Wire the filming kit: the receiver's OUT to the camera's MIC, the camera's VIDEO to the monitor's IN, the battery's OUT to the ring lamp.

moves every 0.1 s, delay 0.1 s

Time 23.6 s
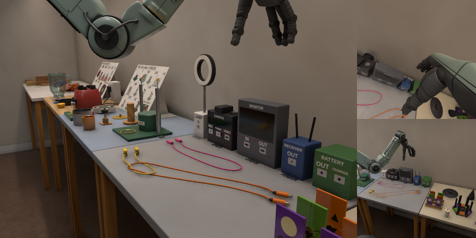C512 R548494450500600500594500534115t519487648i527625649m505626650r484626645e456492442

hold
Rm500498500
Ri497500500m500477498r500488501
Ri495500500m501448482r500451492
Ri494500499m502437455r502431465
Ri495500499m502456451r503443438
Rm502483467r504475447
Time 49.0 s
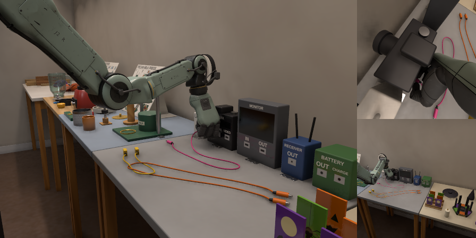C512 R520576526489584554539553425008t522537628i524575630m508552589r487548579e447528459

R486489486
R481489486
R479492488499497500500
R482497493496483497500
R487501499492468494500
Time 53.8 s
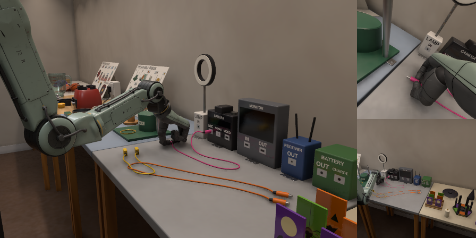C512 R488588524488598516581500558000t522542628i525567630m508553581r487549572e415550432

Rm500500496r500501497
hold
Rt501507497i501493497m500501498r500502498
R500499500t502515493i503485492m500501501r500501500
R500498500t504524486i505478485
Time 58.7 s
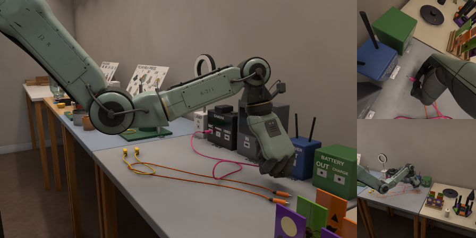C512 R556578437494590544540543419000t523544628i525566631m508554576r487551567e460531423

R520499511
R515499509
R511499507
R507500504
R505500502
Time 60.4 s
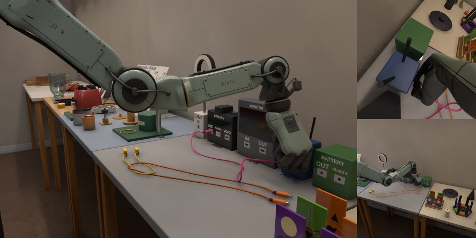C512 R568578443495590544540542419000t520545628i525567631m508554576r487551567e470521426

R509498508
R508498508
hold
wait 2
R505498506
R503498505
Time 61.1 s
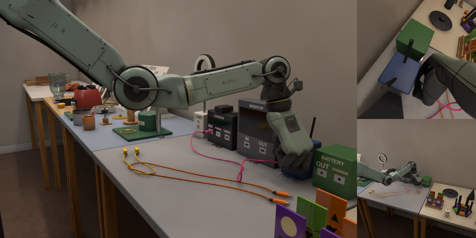C512 R568577444495590544540542419000t518545627i525567631m508554576r487551567e470521427

R502499503
R500499502t506519489i504480487
R500499502t502507497i502493497
Rt499500500i499500500
Rt499499500i499500500
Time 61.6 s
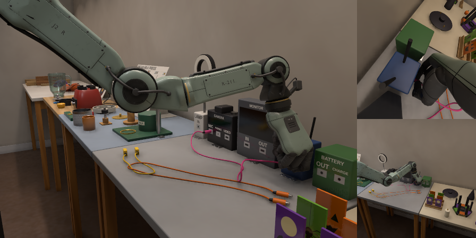C512 R568577443495589544540542419000t519544628i525568632m508554576r487551567e470522426

Ri500500499
Rt500499499i500500499
Rt500497499i500501499
Rt501494500i499504499m500499504r500499503
Rt503496501i500504499m500499508r500497507
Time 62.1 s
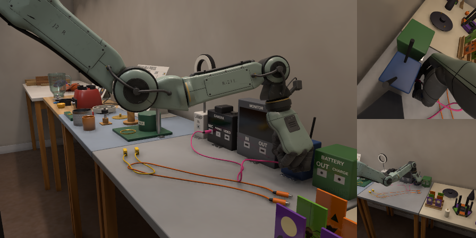C512 R568577444495590544541542419003t518541627i524572631m508553577r487551568e470521427

Rt503499501m500498509r500497508
Rt503501501m500500507r500499507
Ri500499501m500500505r500500505
hold
Ri500499500m500500502r500500502
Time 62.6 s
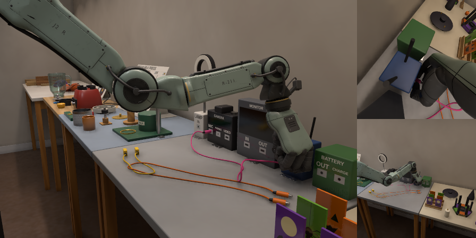C512 R568577444495590544541542419004t522540628i524573631m508552589r487548579e470521427

hold
R500499499t500498500i499502499
R498497497t500497500i499503500
R496494495
R490490491500501500500i500501500
R483487489
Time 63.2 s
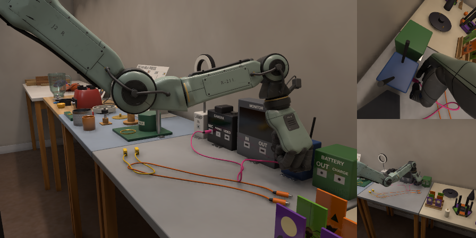C512 R566575442495590544540542419008t522537628i523576630m508552589r487548580e468523425

R474487493
R466488499500498500500
R460492509498489498500
R458495517496480495500
R455498522496478495500
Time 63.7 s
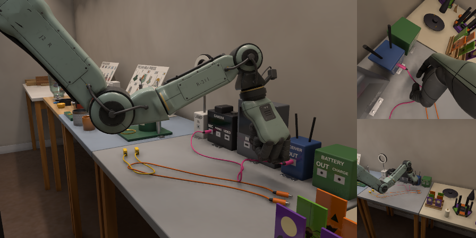C512 R547569443494591540554537424008t522537628i524576630m508552589r487548580e452536425

R453500526497479495500
R452501528498480494500
R451502528499481494500
R451502528499481495500
R451502528499480495500
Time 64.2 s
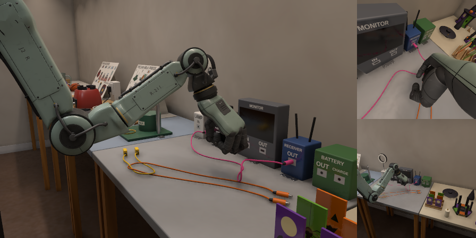C512 R521569457491594533581526448008t522537628i524576630m508552589r487548580e427548424

R451502529500480494500
R450502529501480494500
R451501528502480494500
R451501528502481494500
R451501528502481494500
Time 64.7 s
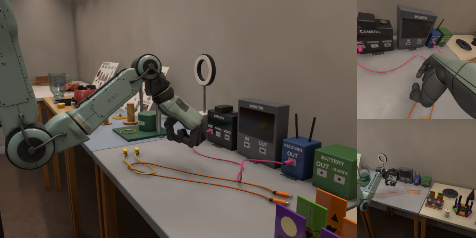C512 R494570473492595529597514481008t522537628i524576630m508552589r487548580e404553418

R451502528503480495500
R452505528504480495500
R453508527504481495500
R459511524504483496500
R465513520504484496500
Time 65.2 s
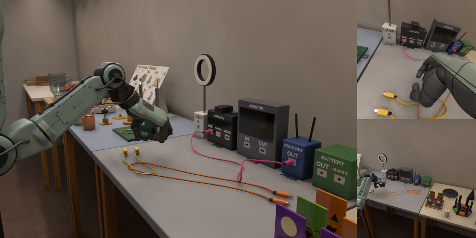C512 R469573487491595531599504516008t522537628i524576630m508552589r487548580e388552405

R475513514504488497500
R484511509503492499500
R493507505
R498503502
hold
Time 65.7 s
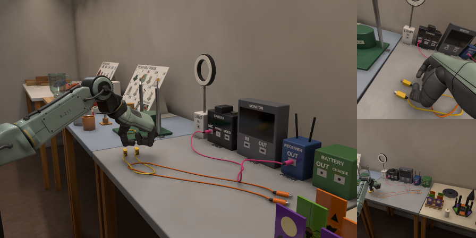C512 R461577492490594533596500528008t522537628i524576630m508552589r487548580e384551399

hold
hold
R499503503499500504500
R499506507497500509500
R499509511495501515500
R498512513494502519500
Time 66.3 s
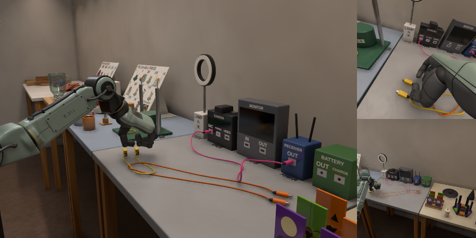C512 R460579494481593530595510528008t522537628i524576630m508552589r487548580e390552405

R498512510496501514500
R499511506
R501508502500500500500
R504506501500500497500
R508504502502500492500
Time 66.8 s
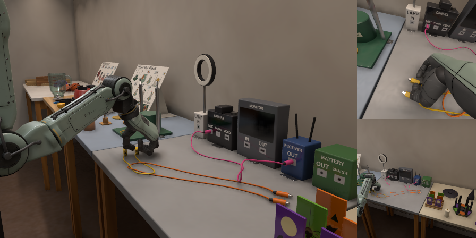C512 R460585497467591527593526526008t522537628i524576630m508552589r487548580e395553411

R509504503503500488500
R508503502504500485500
R505505501505500483500
R503504501504500488500
Rt500502500i500499500
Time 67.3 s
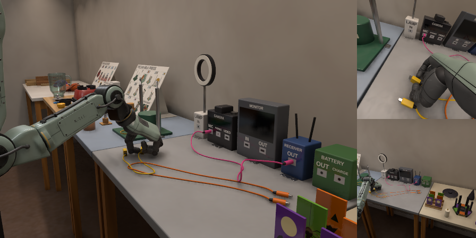C512 R464587499490594532596502527008t522537628i524576630m508552589r487548580e389552403

R501502500t500505500i500495500
hold
Ri501495500
Ri500495500
Rt499497500i500500501
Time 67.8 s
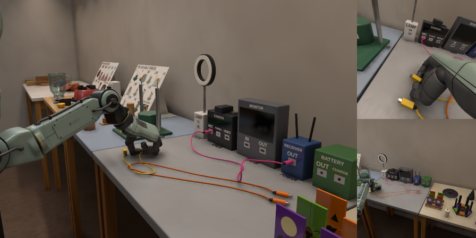C512 R465588499491594533596500527001t523541628i524570631m508552589r487548580e388552403

Rt501507496i502492495m500500499r500500498
Rt502517490i504484489m500500496r500500496
Rt503525486i505478485
Rt502521489i504481488m500500496r500500496
Rt503520490i504481489m500500496r500500497
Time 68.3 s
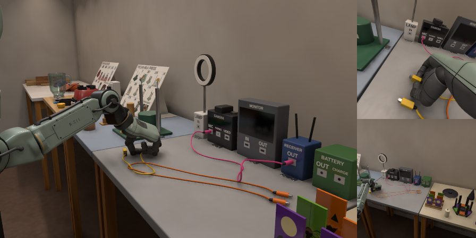C512 R465588499491594533596500527000t522542627i525569630m508552585r487548575e388552402

Rt503522488i504478487m500500496r500500497
Rt504525486i505476484m500500496r500501497
Rm500500496r500501497
R500498501500502500500t505526485i505475483m500500496r500501497
R501495501500504500500i505475482m500501497r500501497
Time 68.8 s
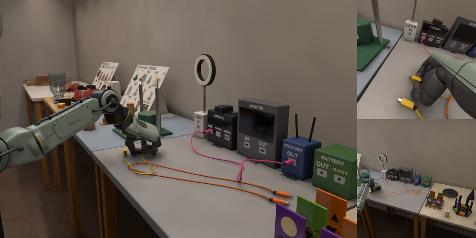C512 R465587499491594533596500526000t522543628i525568631m508552579r487549571e388552402

R507492502500507500500t505525486i505476483m500501498
R513491503500509500500t505521489i504479486m500501498r500501498
R520494506500511500500t504517492i503483489m500501497r500501497
R525499508500512500500t504512494i502486492
R521504506500507500500t504513493i502486491m500501499r500501499
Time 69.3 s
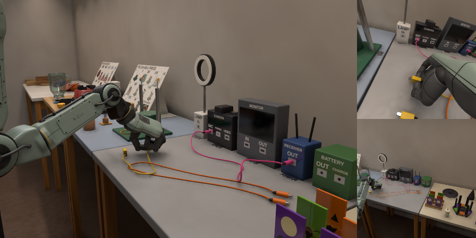C512 R472584501497594534599500510000t521543628i525568632m508554574r487551566e394553409

R515508504500502500500m500500501
R508507502t504512494i503487492r500501501
R502506500
R500503500
Rm500500501
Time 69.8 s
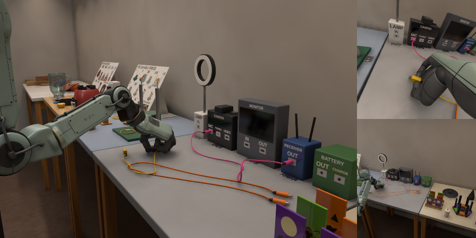C512 R478587502498594534600500506000t523543628i526568631m508554575r487552567e396553411

hold
hold
Rt501506497i500493496
Rt499500500i500499500m500500499
Rt500499500i500501500
hold
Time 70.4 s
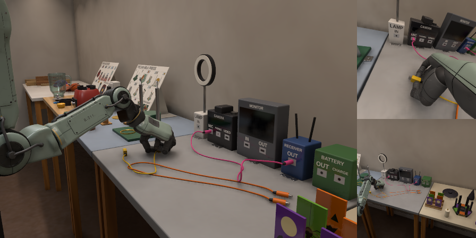C512 R478587502498594534600500506001t522542628i526569631m508554575r487552567e396553411

Rt500499500i500501500
Rt500499500i500501500
Rt501495500i500505500m500500501r500500501
Rt501492501i499508499m500499507r500498505
Ri498508499m500497509r500496508
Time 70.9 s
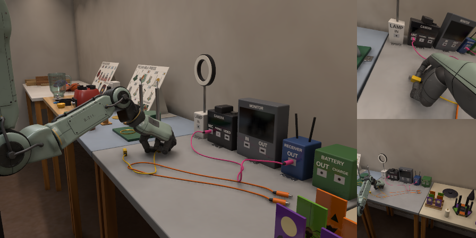C512 R478588502498594534600500506008t523537628i526574631m508554577r487552568e396553411

Rm500498509r500497508
Rt499497501i499500500m500500507r500499507
Ri500498501m500501505r500500505
Ri500498500
Rt499499501
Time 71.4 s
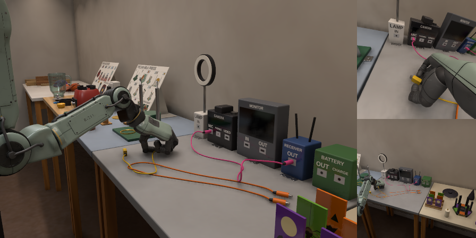C512 R478587502498594534600500506012t523533629i524577631m508552589r487549579e396553411

Rt499502500m499500501
R500499500t500505498i501494498m499500500r500500499
R500497500t501513494i502487494m500500497r500500497
R500492499t502518492i503483491m500500496r500500496
R500486497500501500500t499497502i498506503m500500502r500500502
R501483495t499495503i498509504m500500503
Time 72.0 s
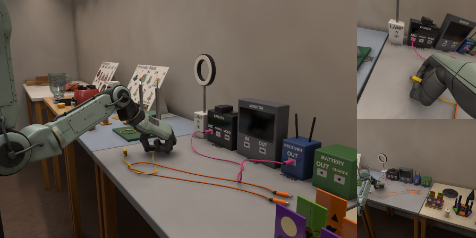C512 R478584502498594534600500506000t523541626i525569628m508552587r487549577e396553412

R501483493t499493504i498510504
R501488492500499501500t499497502i499504501
R501493492i500499500
R501496494t500501499
Ri500498499
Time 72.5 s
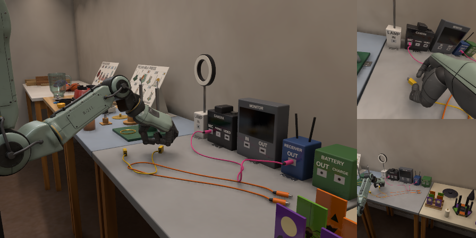C512 R478578498497594534600501506010t522536629i523577631m508552589r487549580e395553411

hold
hold
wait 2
R508502500500507499500t500499500
R518505501500515499500t501503499i501496499m500500499r500500499
R527508501499520500500t501500500i500499500m500500501r500499500
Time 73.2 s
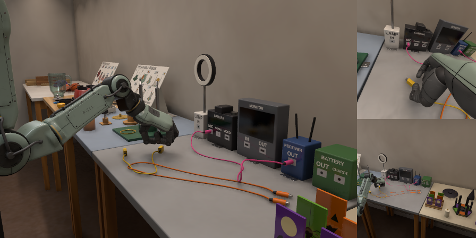C512 R482579498502594534600500495008t522536628i524575630m508552589r487549580e397553413

R533510500499521500500t500502499i500497499m500501500r500500499
R529512498500514499500t500500501i500501501m500500501r500500501
R519512496
R506509497
R497505500
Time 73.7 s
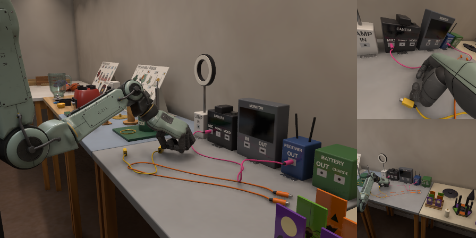C512 R495585497509594533597500475007t522537629i524575631m508552590r487548580e403553419

R491500502499500499500
R489496503499500497500r500500499
R487495504498500492500
R484495504497500487500
R483495504496500485500
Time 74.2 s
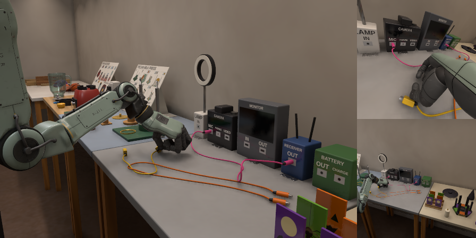C512 R489584498517594530596490475007t522537629i524575631m508552590r487548580e399553416

R482497504497500488500
R482500505499500494500
R483502505500500501500
R486504504502500510500
R489504503505500518500t499499500
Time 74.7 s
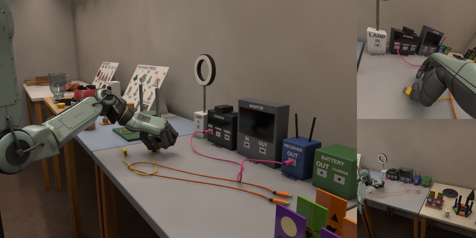C512 R480583501525593528595482475007t523538629i524575631m508552590r487548579e397553413

R491504502506500524500
R493504502507499527500t499498500
R494502502505499520500
R495501501502500510500
hold
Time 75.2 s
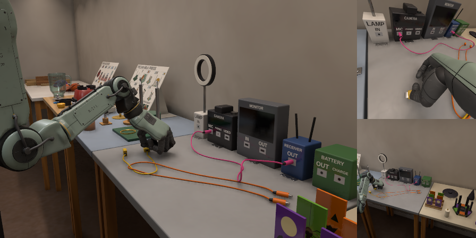C512 R474585502491592537595519475008t522537629i524575631m508552590r487548579e400553418

R499500500t501501500
hold
R500500500
hold
hold
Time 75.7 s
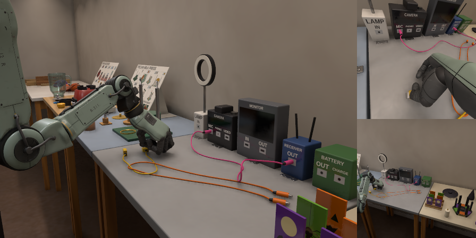C512 R474585502490592537595520475007t523537629i524575631m508552590r487548579e401553418

R499502500499500495500t500498500i500502500
R499505499497500489500
R499506499497500487500
R498507499497500488500t499499501i499500500
R499508499497500492500t499502501i500496500
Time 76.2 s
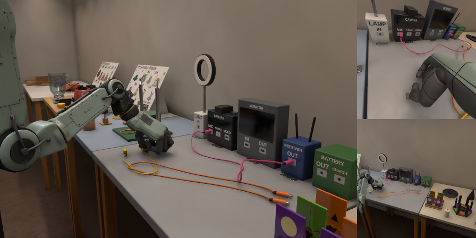C512 R474586502504594534597505475009t524537627i524577631m508552590r487548579e398553414

Rt498503502i500495500
R501509500499500499500i501494500
Ri501494500
Rt498500502i501494500
Rt498500502i501494500
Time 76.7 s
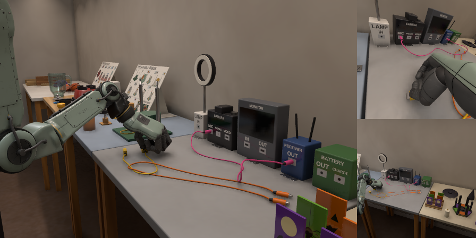C512 R474586502508594533597500475001t525541627i525569631m508552590r487548579e398553414

Rt497502502i500494500
Rt497503501
Rt497503501
Rt497503501i500499499
Rt497503501
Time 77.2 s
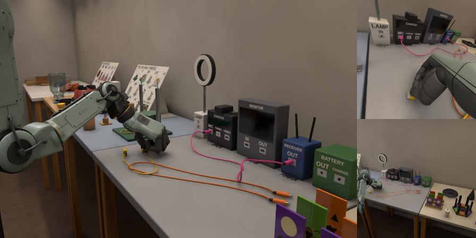C512 R474586502508594533597500475000t525545627i525563631m508552590r487548579e398553414

hold
Rt497503501
Rt498503502
hold
R500508498t498502499i501496498m500500499
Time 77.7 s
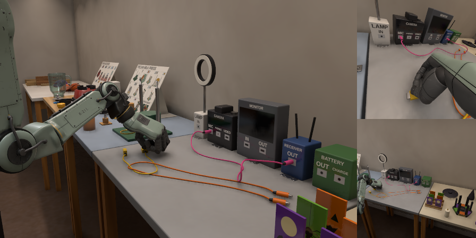C512 R474586502509594533597500475000t525548628i525564631m508552590r487548579e398553414

R501501500500500500500t499510494i503487492m500500497r500500497
Rt501518488i505480486m500499496r500500496
R501501501t502521486i505479483m500500496
Ri505480484m500500496r500500497
Rt502520486m500500496r500500497
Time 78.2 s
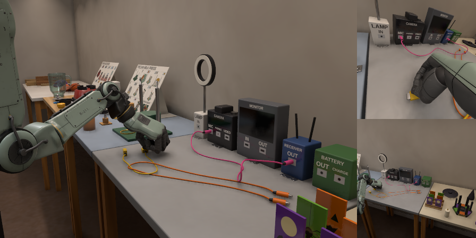C512 R474586502508594533597500475000t524549627i525562630m508552584r487548575e398553414

Rt502519486i505482485m500500496r500500497
Rt502517487i505484486m500500498
Rt500504494i502497494m500500502r500500501
Rt499487500i499515500m500498504r500500506
Rt498478502i497525503m500498505r500500507
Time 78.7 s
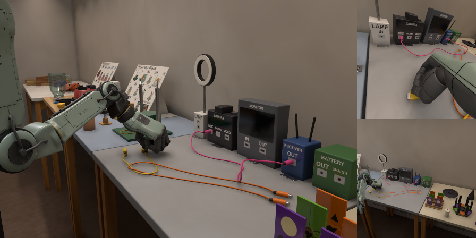C512 R474586502508594533597500475000t524549625i526563628m508552583r487548573e398553414

Rt498478504i497521504m500501506
Rt498483503i498509501
hold
Rt498494502i500499499
Rt498497502i500499500
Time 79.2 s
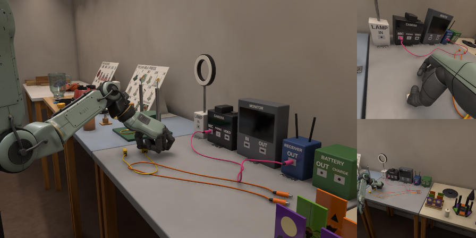C512 R475585502508594534597500475023t523527627i523585631m508552589r487548579e398553414

Rt498498502i500498500
Rt498499502
Rt498500501
Rt497500501
Rt497500501
Rt497501502i500499500
Rt497501501
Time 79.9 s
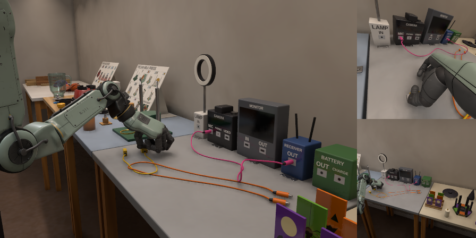C512 R474585503508594534597501475019t523530628i523583631m508552589r487548579e398553414

R499504498
R499504498499500499500t497500501
R499501497
R499494496
R499487494
